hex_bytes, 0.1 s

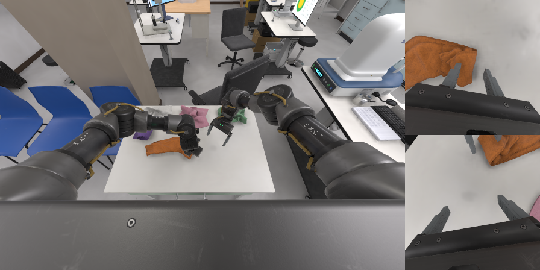R 82 699 416, -33 86 -38, -77 -1 64, 108. L -57 714 339, 1 97 24, 84 12 -53, 51. Base. Camera 1554, 0 85 53, 100 0 0

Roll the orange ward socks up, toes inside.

80080080080080080003A7F87FC82080080080088F800800800
